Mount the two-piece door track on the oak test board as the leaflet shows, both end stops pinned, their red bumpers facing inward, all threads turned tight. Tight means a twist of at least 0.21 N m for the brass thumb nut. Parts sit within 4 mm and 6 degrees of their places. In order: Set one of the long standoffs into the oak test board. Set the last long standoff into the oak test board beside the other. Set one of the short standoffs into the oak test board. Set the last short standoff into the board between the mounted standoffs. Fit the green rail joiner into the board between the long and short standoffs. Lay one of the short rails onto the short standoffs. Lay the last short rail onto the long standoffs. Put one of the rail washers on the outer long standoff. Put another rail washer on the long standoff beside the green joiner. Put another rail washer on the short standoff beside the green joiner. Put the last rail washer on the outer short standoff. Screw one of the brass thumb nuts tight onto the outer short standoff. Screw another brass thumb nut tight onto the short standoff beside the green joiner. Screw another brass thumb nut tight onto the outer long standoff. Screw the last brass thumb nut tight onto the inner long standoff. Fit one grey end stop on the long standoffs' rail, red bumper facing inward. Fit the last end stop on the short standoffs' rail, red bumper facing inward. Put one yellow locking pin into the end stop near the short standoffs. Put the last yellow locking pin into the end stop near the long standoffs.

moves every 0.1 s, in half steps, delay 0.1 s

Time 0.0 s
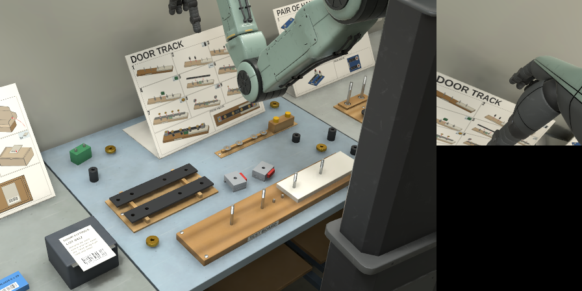C535 R485656617500600500452500588115t519487648i527625649m505626650r484626645e533658539

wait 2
Ri501500500m501500500r500488501
Ri502500500m502500500r500451492
Ri503500500m502500500r502430465
Rm502500500r503439437
Rr504470444
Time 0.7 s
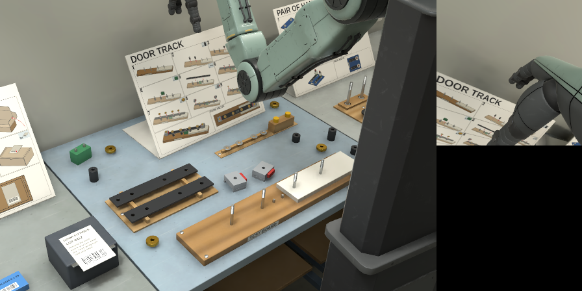C535 R485656617500600500452500588115t519487648i530625649m507626650r483564625e533658539

hold
Rr500500491
Ri500499500r500500497
R506500491t500504501i500494501m500496500
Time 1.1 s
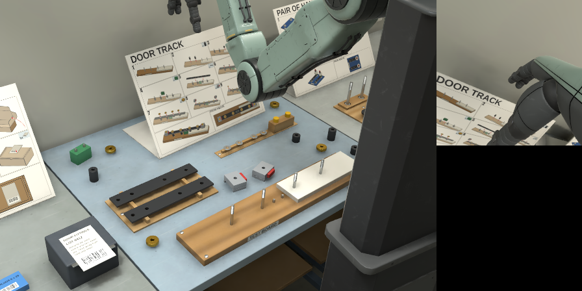C535 R485656617500600500452500588115t519487647i530625649m508626650r487548581e533658539

R516500479t500507501i500491501m500493500
R525504454t500510501i500489500m500490500
R529510428500498500500t500510500i500489500m500489500
R508524412500494500500t500510500i500489500m500489500
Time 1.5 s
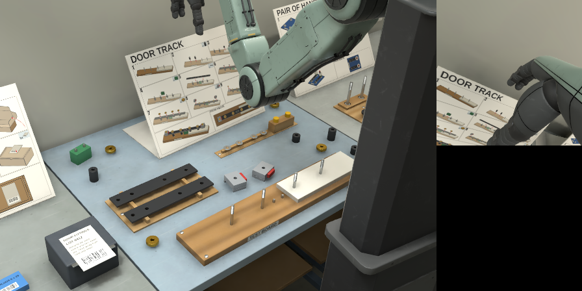C535 R489656610500600500452500588101t520496649i530613650m508617650r487548580e536664533

R472538407498492500500t500511500i501490500m500489500
R441550414498490500500t500511500i501489500m500489500
R423554423498488498500t500512500i500489500m500489500
R418556426498488498500t500511500i500489500m500489500
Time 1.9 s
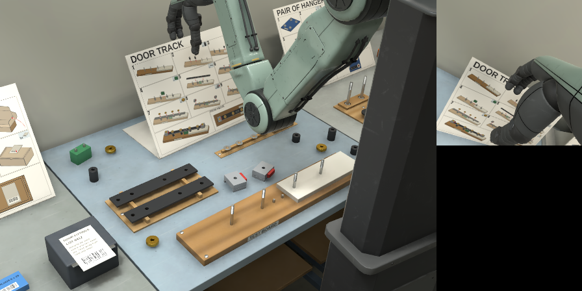C535 R482665591500600500446499584074t520509649i531600650m508603650r487548580e535672518

R420554428500488500500t500510500i500489500m500489500
R422552429500490502500t500510500i500495500m500489500
R422552429500490502500t500509500i500495500m500495500
R420554428500488502500t500502500i500497500m500495500
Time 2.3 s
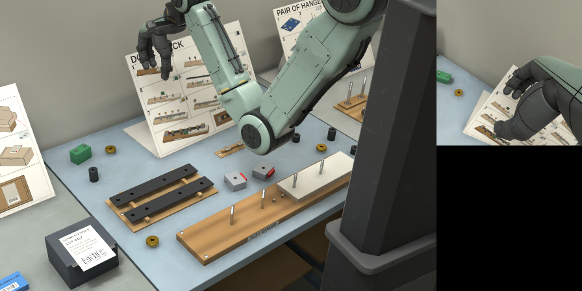C535 R464677575500600500440500580049t520521649i531589650m508590650r487548580e534675507

R419554430500488502500t500503500i500497500
R419554430498488502500i500498500
R419554430500488502500t501513498i499493499m500494499r500501498
R425552433500490502500t500502500i500499500m500499500r500501500
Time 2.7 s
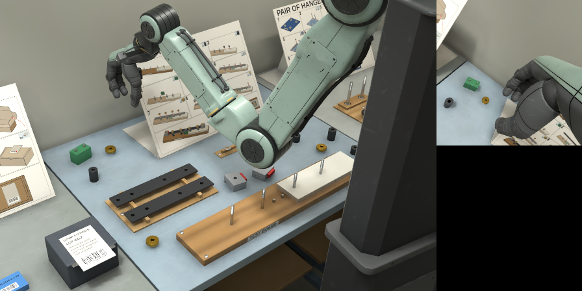C535 R446689559501600500433500574042t520525649i531586650m508586650r487548580e531676499

R434550439500492502500i500501500r500500501
R449542454500492502500
R469532472
R484518489500498502500
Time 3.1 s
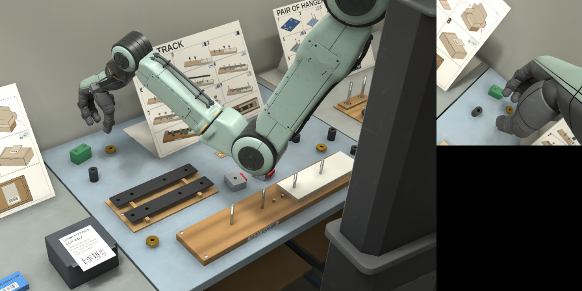C535 R433699547501600500428500569039t520527649i531585650m508585650r487548580e529676496

hold
R500500500
hold
hold
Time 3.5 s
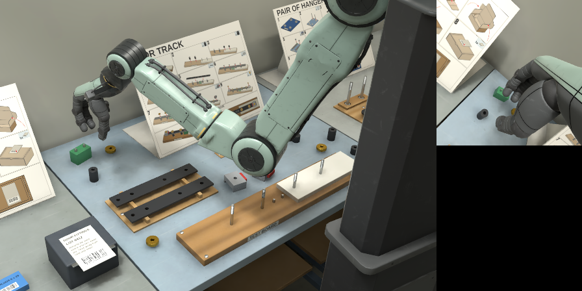C535 R432701546500600500428500569039t520527649i531585650m508585650r487548580e530676495

R500506500
R500520502e500518500
R502534502e500536500
R502544500e500544500
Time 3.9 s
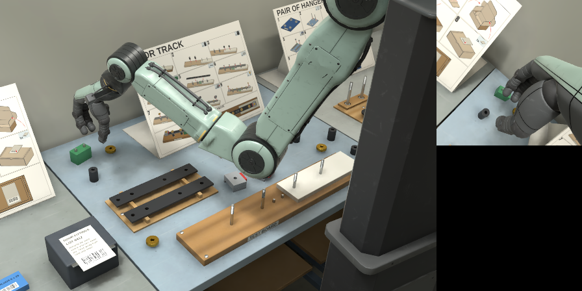C535 R432705546500600500428500569039t520527649i531585650m508585650r487548580e530680495

R500544500e500542500
R500538500e498540502
R500524500e496530501
hold
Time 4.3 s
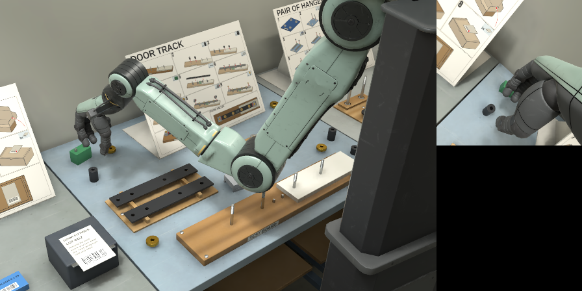C535 R432714546500600500428500569039t520527649i531585650m508585650r487548580e530689495

hold
hold
hold
R495512503
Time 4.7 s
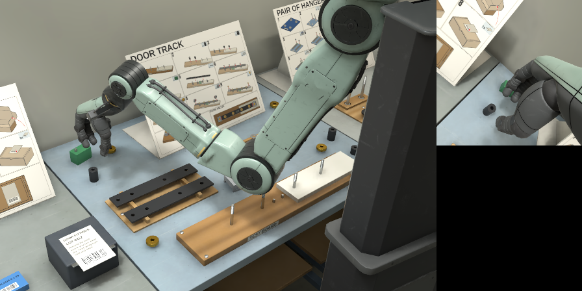C535 R432713546500600500428500569039t520527649i531585650m508585650r487548580e530689495

R491526506
R484540511
R479548514
R484542511500500500500
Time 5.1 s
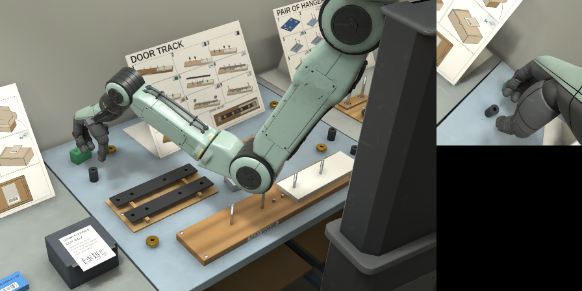C535 R429721548500600500428500569039t520527649i531585650m508585650r487548580e529688496

R490530508
R495516503
hold
hold
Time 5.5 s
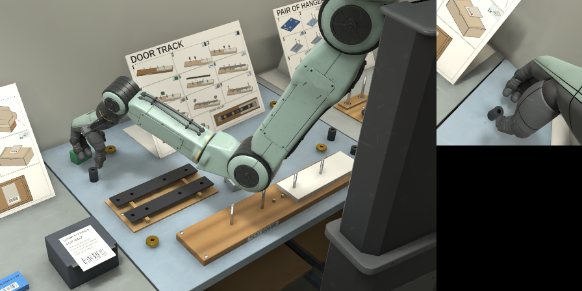C535 R427726549500600500428500569039t520527649i531585650m508585650r487548580e528688496

hold
R500514502
R502530502
R502540502
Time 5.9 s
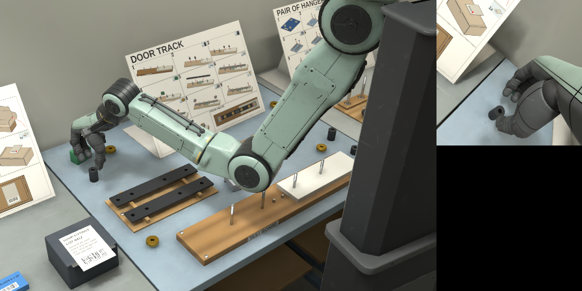C535 R427729549500600500428500569039t520527649i531585650m508585650r487548580e529688496

R500542500
R500534500
R500522500
R500510500
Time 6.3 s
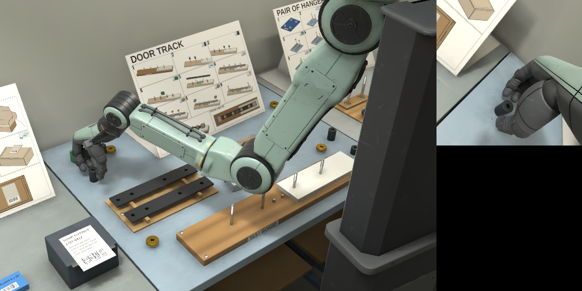C535 R427736549500600500428500569039t520527649i531585650m508585650r487548580e530689496

hold
hold
Rt500502500i500498500m500498500
Rt500505500i500495500m500495500
Rt500505500
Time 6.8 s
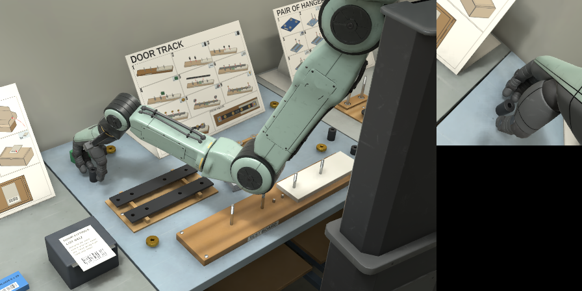C535 R427737549500600500428500569036t520529649i531583650m508583650r487548580e530689496

Rt500505500i500495500m500495500
Rt500504500i500495500m500495500
Rt500504500i500495500m500495500
Rt500504500i500495500m500495500
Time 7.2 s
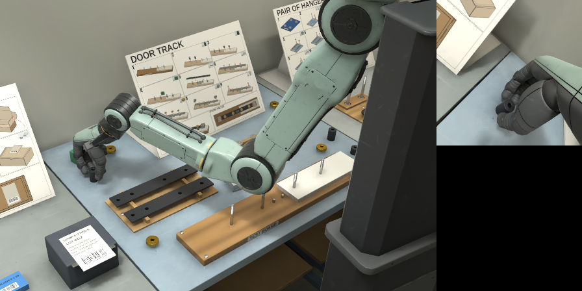C535 R427737549500600500428500569024t520534649i531577650m508577650r487548580e530689496

Rt500504500i500495500m500495500
Rt500504500i500495500m500495500
Rt500502500i500495500m500495500
Rt500504499i500498499m500498499r500500499
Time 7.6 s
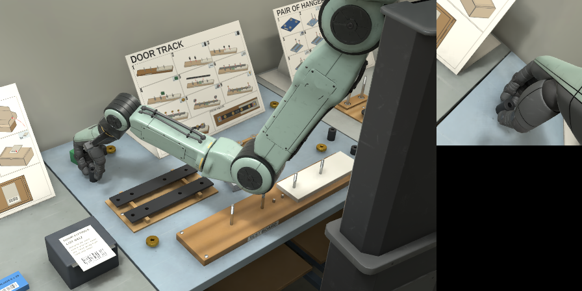C535 R427736549500600500428500569017t520536649i531572650m508572650r487548580e530689496

Rt501512496i499496498m500496497r500500497
Rt501519494i498493497m500494496r500500496
Rt501519494i498491497m500492496
R500496500m500491497r500500496
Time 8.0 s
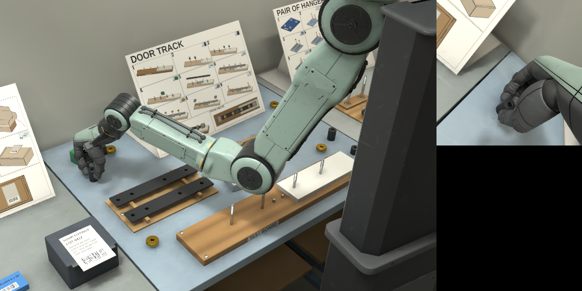C535 R427737549500600500428500569014t520539648i531573650m508572649r487548576e530689496

R502484500
R508466501r500500497
R530448503500498500500r500500497
R556436504500496500500
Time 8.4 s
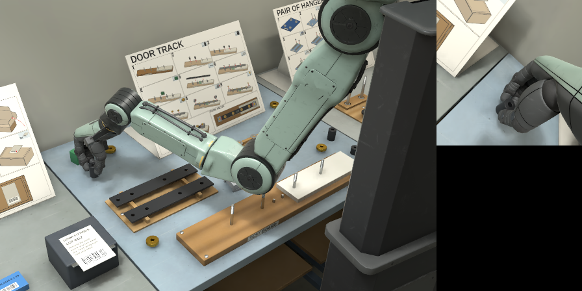C535 R430730550500600500427500569014t520539648i531572650m508572650r487548573e531689496

R584438507500494500500r500501497
R604444511500494500500
R614454511498494498500r500501497
R618460512498492498500
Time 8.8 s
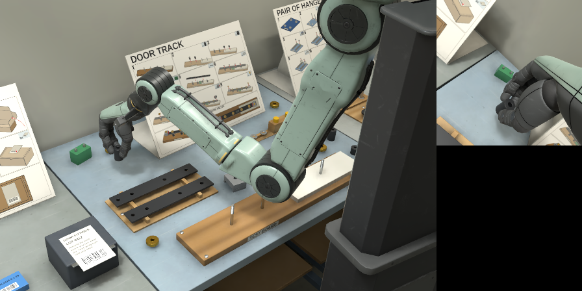C535 R451717552499600500424499566014t520539648i531572650m508572650r487549570e544693493

R620464512500492498500r499501498
R618466512500492498500
R610472510498494498500r500502499
R600482510498494498500
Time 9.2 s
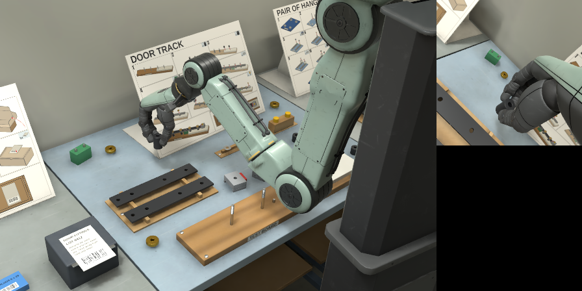C535 R476710554499600500421499561014t520539648i531572650m508572650r486551567e557696487

R572496507
R544508504500498498500
R520508502
hold
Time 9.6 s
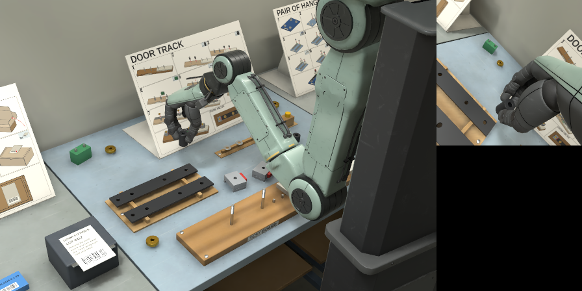C535 R487710555499600501420499559014t520539648i531572650m508572650r487552567e562696483

hold
hold
R500500500 B494500500
B484500500
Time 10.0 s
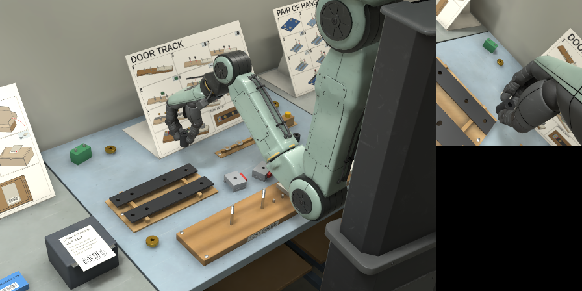C535 R488711555500600500420500559014t520539648i531572650m508572650r487552567e562696483

B473500500
B463500499
B455500499
B449500499
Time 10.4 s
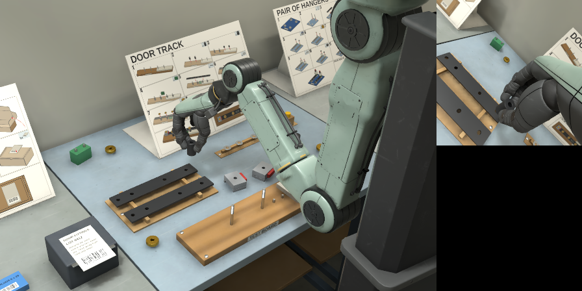C535 R495711542500600500420500560014t520539648i531572650m508572650r487552567e569696469

B445500500
B443500500
B444500499
B448500499
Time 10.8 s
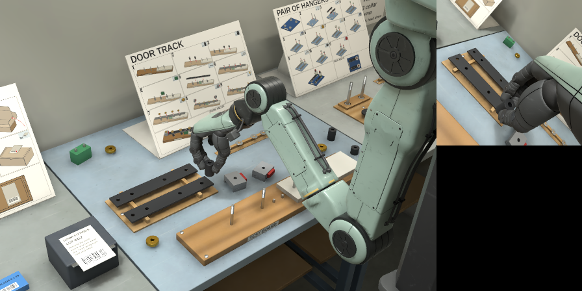C535 R507710520500600501420500560014t520539648i531572650m508572650r487552567e581696448

B453500499
B460500500
B469500500
B480500500
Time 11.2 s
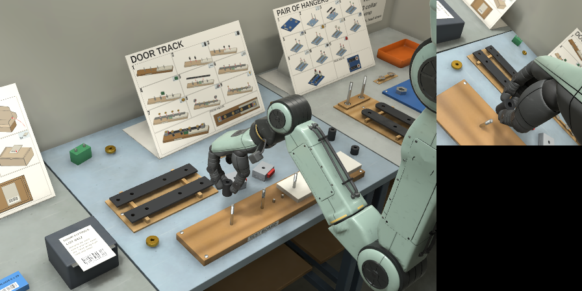C535 R516710504500600501420499560014t520539648i531572650m508572650r487552567e590696432

B491500500
hold
hold
hold
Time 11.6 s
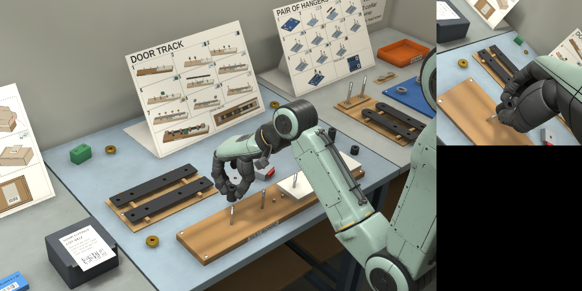C535 R517711503500600501420500560014t520539648i531572650m508572650r487552567e591696430

hold
hold
hold
hold
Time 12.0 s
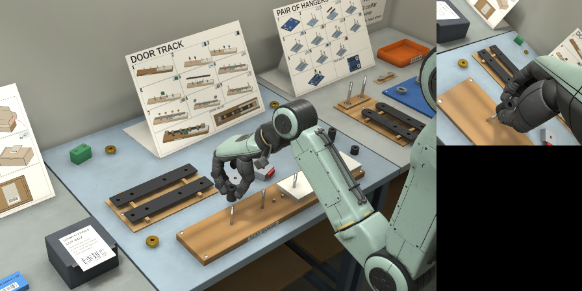C535 R517710502500600501420500560014t520539648i531572650m508572650r487552567e591696430

R501508504
R503514505
R506516503m499491495
R506516503
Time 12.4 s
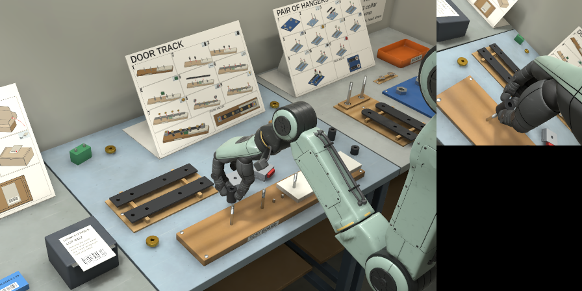C535 R518713503500600500420500560014t520539648i531572650m508572650r487552567e591696429

R503518505500498500500
R502520502
R502524500
R502528500
